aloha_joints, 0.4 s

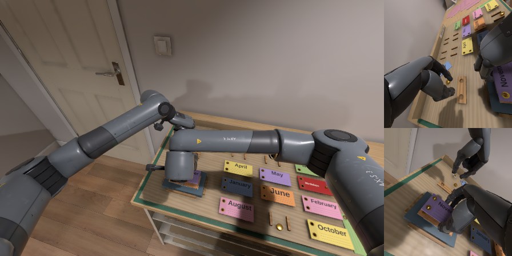R joints 69 33 -76 106 -142 90 -81, 467 39 77, -2 1 -100, 98 -20 -2, 54, tips 17 10 123, 27 81 124, 6 80 124, -13 42 56. L joints 50 41 -46 94 78 -66 -25, 602 44 122, 0 0 -100, -28 96 0, 7, tips 17 -29 123, 25 -63 125, 6 -44 75, -13 -40 67. Torso joints 683. Base. Camera 133 3 623, 73 2 -68, 3 -100 0
[0.865, 0.708, -0.794, 1.640, 1.369, -1.147, -0.430, 0.08, 0.017, -0.029, 0.123, 0.025, -0.063, 0.125, 0.006, -0.044, 0.075, -0.013, -0.040, 0.067, 1.211, 0.575, -1.329, 1.843, -2.473, 1.573, -1.421, 0.56, 0.017, 0.010, 0.123, 0.027, 0.081, 0.124, 0.006, 0.080, 0.124, -0.013, 0.042, 0.056, 0.683, 0.000, 0.000, 0.000]

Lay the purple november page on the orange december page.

[0.866, 0.708, -0.795, 1.640, 1.368, -1.147, -0.430, 0.08, 0.017, -0.029, 0.123, 0.025, -0.063, 0.125, 0.006, -0.044, 0.074, -0.013, -0.040, 0.066, 1.207, 0.572, -1.337, 1.838, -2.481, 1.566, -1.416, 0.40, 0.017, 0.021, 0.123, 0.027, 0.076, 0.124, 0.006, 0.074, 0.123, -0.013, 0.042, 0.056, 0.683, 0.000, 0.000, 0.000]
